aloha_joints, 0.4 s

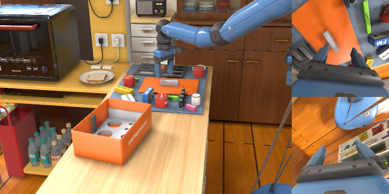R joints 1 -50 144 0 -94 -1, 145 -218 61, 0 0 -100, 0 100 0, 94. L joints -13 47 45 0 -92 -3, 673 74 92, 0 0 -100, 27 96 0, 70. Torso joints 734. Base. Camera -142 1463 707, 50 -76 -42, -84 -54 -3
[-0.233, 0.823, 0.790, 0.003, -1.611, -0.044, 0.74, 0.013, -0.876, 2.520, -0.004, -1.643, -0.014, 1.00, 0.734, 0.000, 0.000, 0.000]

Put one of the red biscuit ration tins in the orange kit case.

[-0.232, 0.827, 0.780, 0.004, -1.608, -0.045, 0.74, 0.012, -0.873, 2.519, -0.005, -1.647, -0.012, 1.00, 0.734, 0.062, -0.014, 0.047]
